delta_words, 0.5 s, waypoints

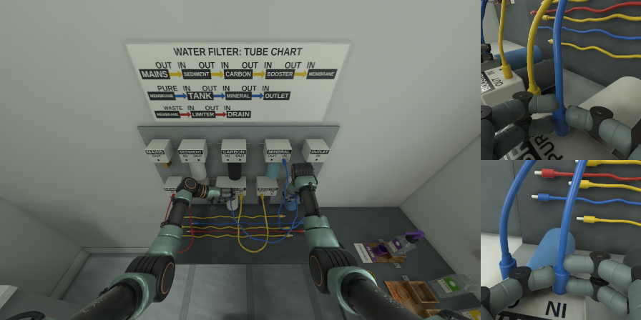R 270 667 481, 14 97 18, -98 16 -10, 6, tips 0 -12 130, 12 10 130, -12 11 131. L -42 665 477, 77 60 22, -63 76 12, 5, tips 0 12 130, 12 -9 130, -12 -11 132. Base. Head 0 41. Camera 862, 0 66 76, 100 0 0

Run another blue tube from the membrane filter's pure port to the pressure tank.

R down 1 away 3 tipaway 0 open 19t500490500i500511501m500510499 L down 1 away 2 tipaway 0 open 20t500510500i500488501m500490498 B500500500 E500501
